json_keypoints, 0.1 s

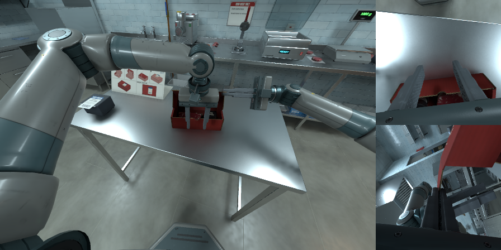R 600 -112 222, -3 100 2, -54 0 -84, 2. L 513 -3 112, 5 0 -100, -1 100 0, 56. Base. Head 4 45. Camera 137 4 487, 71 5 -71, 8 -100 0
{"right": {"points": [604.0, -232.2, 219.3, 606.2, -112.3, 231.3, 594.5, -112.3, 213.0]}, "left": {"points": [506.5, -3.3, 232.2, 512.2, 34.9, 112.3, 512.8, -41.5, 112.3]}, "base": [0.0, 0.0, 0.000], "head": [0.075, 0.781]}

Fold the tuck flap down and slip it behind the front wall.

{"right": {"points": [597.1, -232.0, 207.7, 596.4, -112.1, 219.0, 589.5, -112.0, 200.3]}, "left": {"points": [506.5, -3.1, 232.0, 512.3, 35.2, 112.1, 512.9, -41.2, 112.1]}}
